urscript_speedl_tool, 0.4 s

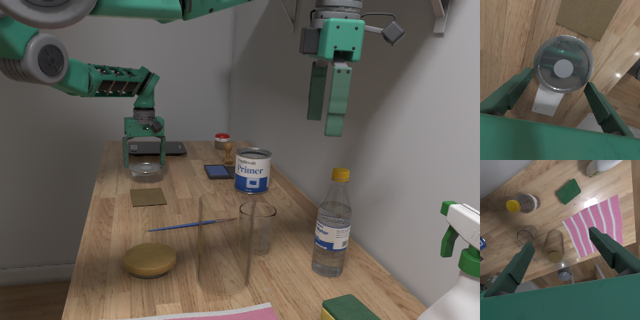R 132 104 578, 0 100 0, 5 0 -100, 104. L -272 378 1153, 0 100 0, -91 0 -42, 99. Base. Camera 435, 2 29 96, 100 -6 0

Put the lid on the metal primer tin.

speedl(in_tool([0.000, 0.000, 0.000, 0.00, 0.00, 0.00]), a=5) # right
rq_move(0) # right
speedl(in_tool([0.058, -0.109, -0.099, 0.00, -0.01, -0.45]), a=5) # left
rq_move(37) # left
set_base([0.000, 0.000, 0.000])
